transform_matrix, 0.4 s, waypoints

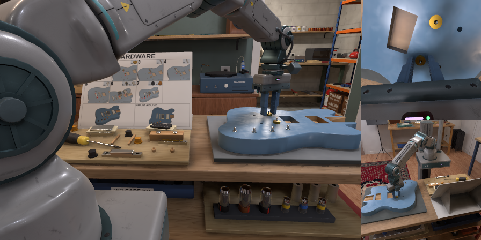R 604 -395 936, -1 -1 -100, -42 91 0, 28. Camera -96 -152 1134, 95 7 -31, 7 -100 -2
matrix: -0.908 -0.418 -0.012 0.604 -0.418 0.908 -0.007 -0.395 0.014 -0.001 -1.000 0.936; gripper: 0.028

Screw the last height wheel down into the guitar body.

matrix: -0.162 -0.987 -0.004 0.604 -0.987 0.162 -0.009 -0.395 0.009 0.002 -1.000 0.935
